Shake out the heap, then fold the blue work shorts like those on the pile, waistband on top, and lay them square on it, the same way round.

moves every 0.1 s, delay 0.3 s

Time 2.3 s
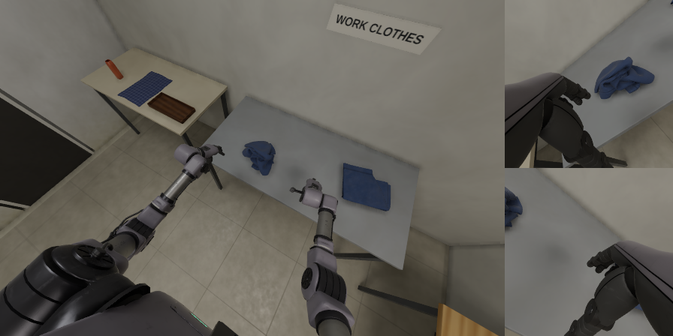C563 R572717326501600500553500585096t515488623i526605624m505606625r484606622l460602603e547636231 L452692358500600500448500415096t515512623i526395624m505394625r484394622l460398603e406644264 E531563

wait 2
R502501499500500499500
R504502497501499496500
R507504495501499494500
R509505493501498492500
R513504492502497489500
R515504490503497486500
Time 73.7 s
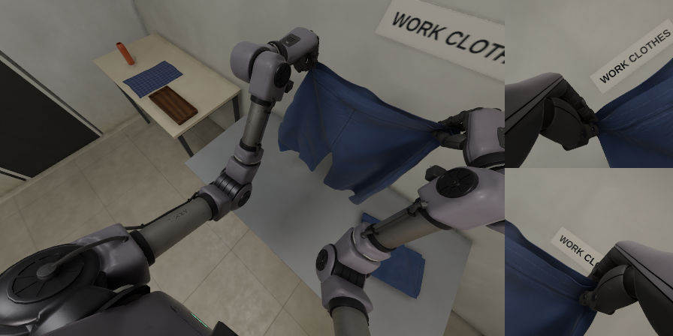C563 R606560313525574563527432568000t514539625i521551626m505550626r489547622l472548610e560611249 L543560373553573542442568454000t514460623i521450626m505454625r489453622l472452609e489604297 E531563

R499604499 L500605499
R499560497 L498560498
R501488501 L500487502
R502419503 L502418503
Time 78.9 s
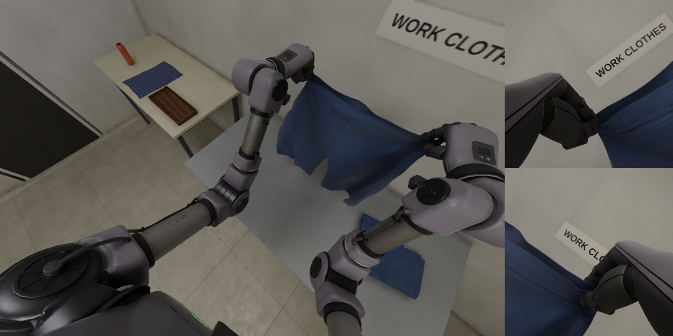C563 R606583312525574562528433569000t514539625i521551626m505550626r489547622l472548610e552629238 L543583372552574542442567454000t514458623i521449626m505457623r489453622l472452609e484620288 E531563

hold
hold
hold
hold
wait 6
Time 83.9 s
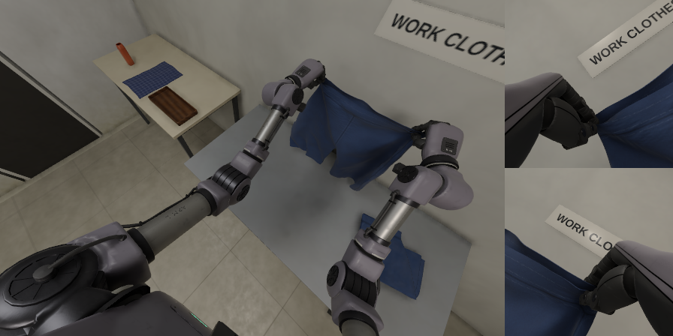C563 R627605335528563573523422558000t514539625i521551626m505550626r489547622l472548610e562631231 L564605395561562549451578461000t514458623i521449626m505457623r489453622l472452609e485613294 E531563

R482528480497497501500 L481528481498500502500
R479530477497497501500 L479530478498501502500
R479529476497497501500 L478529477498501502500
R477530476497497501500 L477530476498500503500
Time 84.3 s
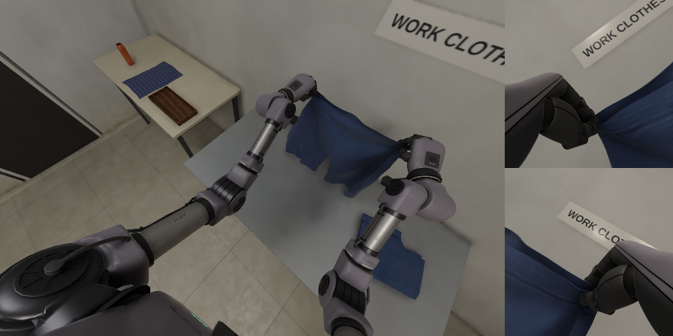C563 R620617328525566571522425563000t514539625i521551626m505550626r489547622l472548610e557638223 L557616387559566547448575459000t514458623i521449626m505457623r489453622l472452609e481624287 E531563

R477530476497497501500 L477530476498500503500
R477530475497497501500 L477531475498501503500
R477529476497497501500 L477530476498501502500
R477528476497497501500 L477529476498501502500
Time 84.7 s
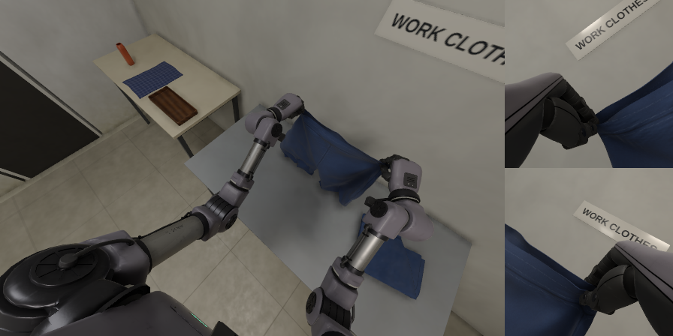C563 R610630317521570569520428566000t514539625i521551626m505550626r489547622l472548610e548646212 L547629377556570545445572457000t514458623i521449626m505457623r489453622l472452609e473636276 E531563

R477528476497497501500 L477528476498501503500
R477529475497497501500 L476529475498500503500
R477528475497497501500 L476529475498500502500
R477527476497497501500 L477527476498501502500
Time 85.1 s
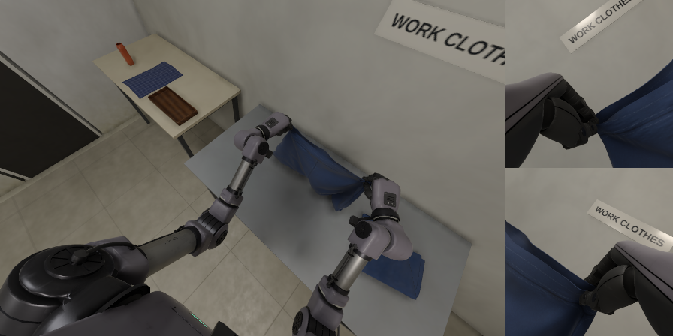C563 R600642306518573566519431570000t514539625i521551626m505550626r489547622l472548610e539651200 L537642366554573542442568456000t514458623i521449626m505457623r489453622l472452609e465645265 E531563

R478527476496497501500 L478526477498501503500
R479526477496497501500 L478525478498501503500
R480523478497497501500 L480524479497501503500
R482520482497497501500 L483520482
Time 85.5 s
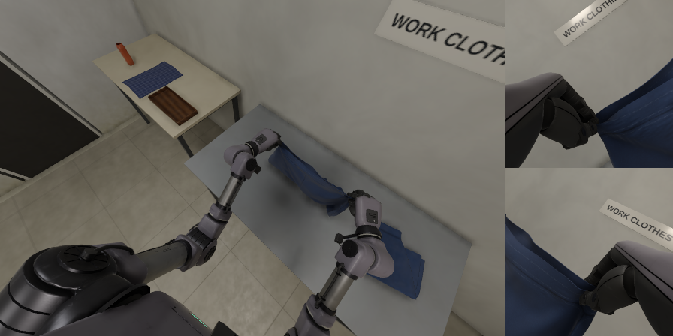C563 R590655295514576563517435574000t514539625i521551626m505550626r489547622l472548610e529653188 L526654355552576540439565454000t514458623i521449626m505457623r489453622l472452609e455650254 E531563

R485518484497497501500 L485518484498500502500
R489514487497497501500 L488514487498500503500
R492510491497497500500 L491510491498500503500
R496504496498498500500 L496505496
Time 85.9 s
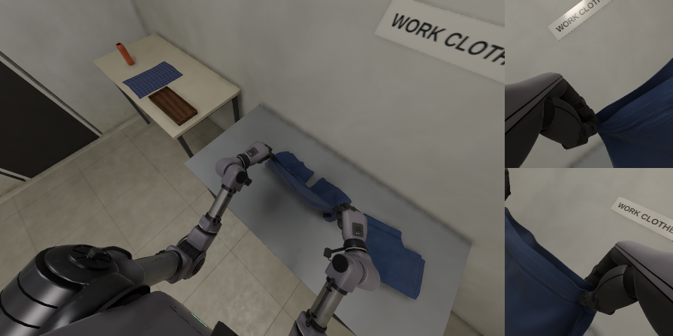C563 R582664287511579560514439578000t514539625i521551626m505550626r489547622l472548610e523653179 L518664347549579537437561453000t514458623i521449626m505457623r489453622l472452609e447653246 E531563

R499501499
hold
hold
hold
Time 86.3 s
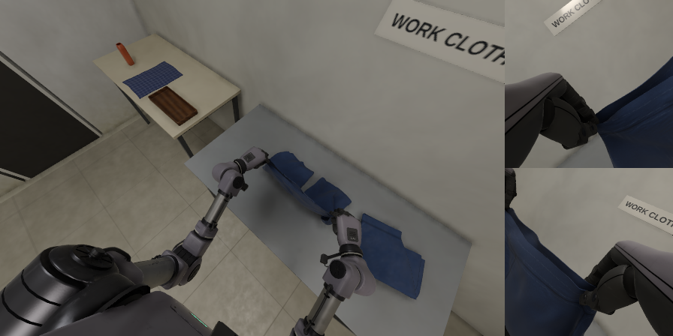C563 R579667284509581558512441580000t514539625i521551626m505550626r489547622l472548610e522653176 L516667344547581536435559452000t514458623i521449626m505457623r489453622l472452609e445653244 E531563

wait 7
L500499501
R501500501 L501499502 B499500500
R503500502 L502500503 B497501500
R504500503 L503500503 B495501500
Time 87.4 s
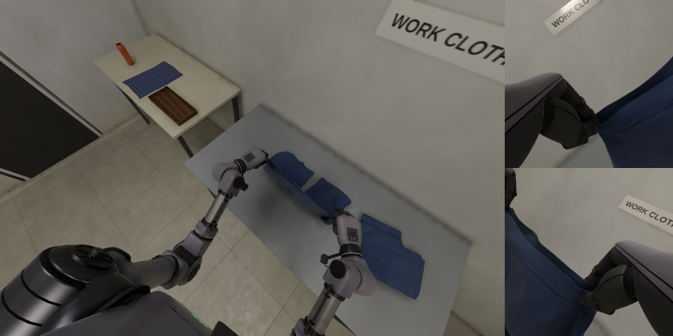C563 R579667284509581558512441580000t514539625i521551626m505550626r489547622l472548610e522653176 L516667344547581535435559452000t514458623i521449626m505457623r489453622l472452609e445653244 E531563

R504500504 L503500504 B494501500
R505500505 L505500506 B493501500
R506499507 L506500507 B492502500
R506499508 L506500507 B490502500
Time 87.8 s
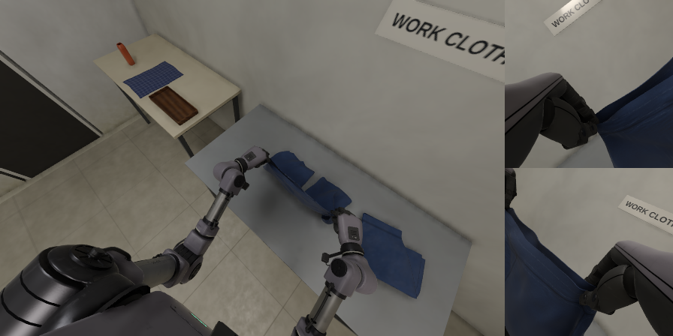C563 R581667286509581558512441580000t514539625i521551626m505550626r489547622l472548610e524653177 L517667346547581535435559452000t514458623i521449626m505457623r489453622l472452609e447653245 E531563

R507500508 L507500508 B489502500
R509500508 L508499509 B488502500
R510499509 L509499510 B487502499
R510500511 L509499511 B486503499
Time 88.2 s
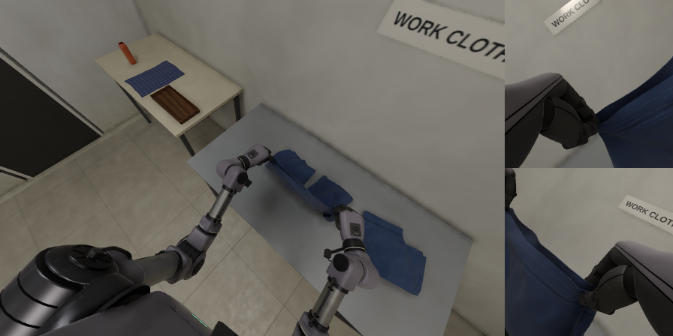C563 R583667289509581558512441580000t514539625i521551626m505550626r489547622l472548610e527654180 L520667349547581535435559452000t514458623i521449626m505457623r489453622l472452609e449652248 E531563

R510500510 L510501511 B486503500
R510499512 L510500513 B485503500
R511499512 L511499512 B485503500
R511500512 L511499512 B484503500
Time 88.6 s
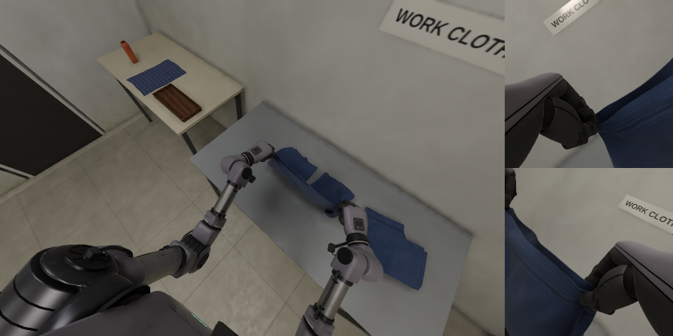C563 R588667294509581558512441580000t514539625i521551626m505550626r489547622l472548610e532654184 L524667354547581535435559452000t514458623i521449626m505457623r489453622l472452609e453651253 E531563

R511500512 L511499513 B484503500
R512500512 L511500513 B483503500
R512499513 L511500513 B483503500
R511500512 L511500512 B484503500
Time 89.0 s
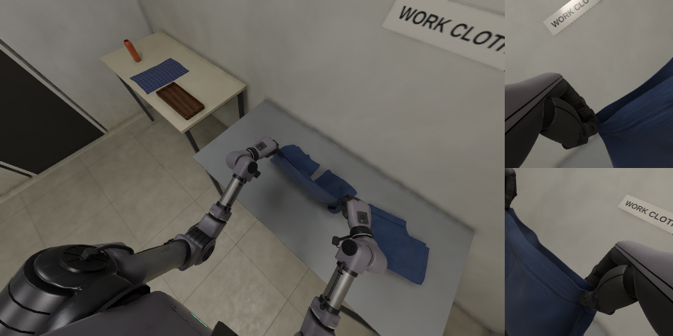C563 R593667299509581558512441580000t514539625i521551626m505550626r489547622l472548610e537653189 L529667359547581535435559452000t514458623i521449626m505457623r489453622l472452609e457649259 E531563

R511499512 L511499512 B484504500
R511499512 L511499512 B485504500
R511500511 L510499512 B485503499
R511500511 L510500511 B485502499
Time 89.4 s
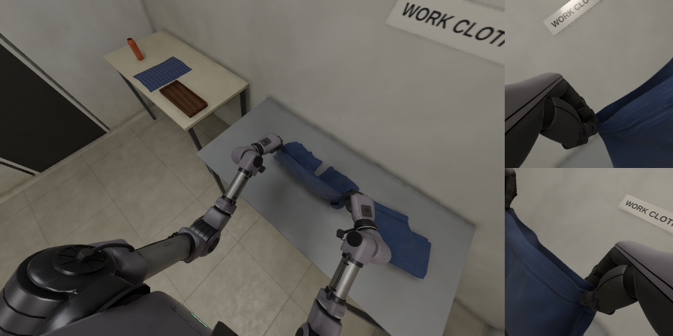C563 R598667304509581558512441580000t514539625i521551626m505550626r489547622l472548610e542652194 L534667364547581535435559452000t514458623i521449626m505457623r489453622l472452609e461646264 E531563

R510499510 L510500510 B486502500
R509500509 L509500510 B487503500
R508499509 L507499510 B488503500
R508499508 L507499509 B489502500
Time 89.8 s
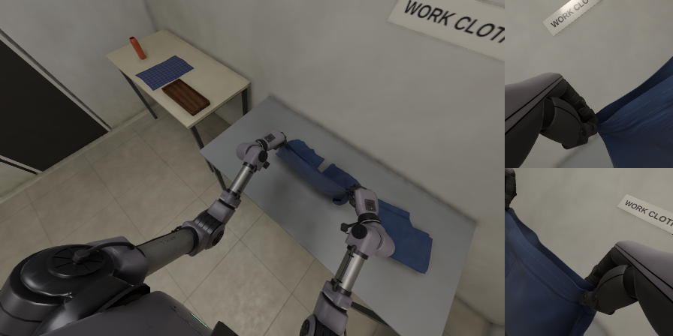C563 R602667309509581558512441580000t514539625i521551626m505550626r489547622l472548610e546651199 L539667369547581535435559452000t514458623i521449626m505457623r489453622l472452609e465643269 E531563

R507500507 L506500507 B490502500
R506500506 L506500506 B492502500
R505499506 L505499506 B493501500
R505499505 L504499505 B494501500
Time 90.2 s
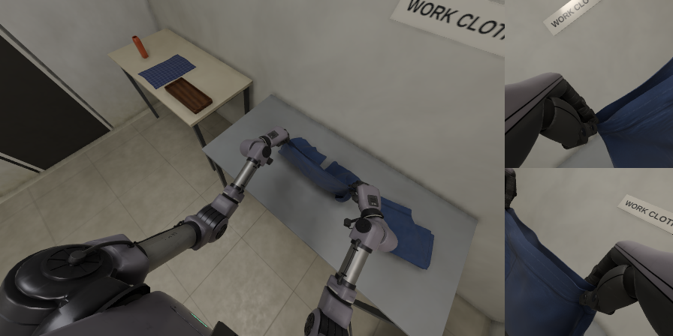C563 R605667313509581558512441580000t514539625i521551626m505550626r489547622l472548610e550649203 L542667373547581535435559452000t514458622i521449626m505457623r489453622l472452609e467641273 E531563

R504499503 L504499503 B495501500
R501500502 L502500502
R501500501 L501500502 B499500500
hold
